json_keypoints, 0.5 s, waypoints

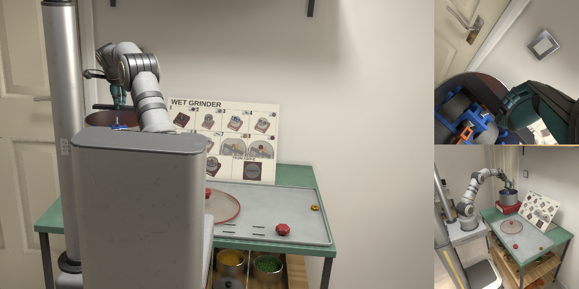R 597 270 1079, 1 -1 -100, 100 -2 1, 21, tips 13 24 104, 19 57 105, 5 57 105. Base. Camera -782 -162 1506, 93 6 -37, 8 -100 4
{"arm": {"points": [596.0, 271.3, 1198.6, 576.5, 270.7, 1078.5, 617.2, 269.8, 1078.8], "thumb": [12.7, 23.9, 104.1], "index": [19.2, 57.1, 105.2], "middle": [5.1, 57.4, 104.7]}, "base": [0.0, 0.0, 0.000]}

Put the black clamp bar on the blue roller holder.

{"arm": {"points": [599.3, 281.1, 1177.8, 587.9, 280.9, 1057.6, 613.8, 280.7, 1057.9], "thumb": [14.7, 40.3, 98.9], "index": [18.2, 47.3, 102.4], "middle": [5.5, 50.1, 102.3]}, "base": [0.0, -0.2, 0.000]}
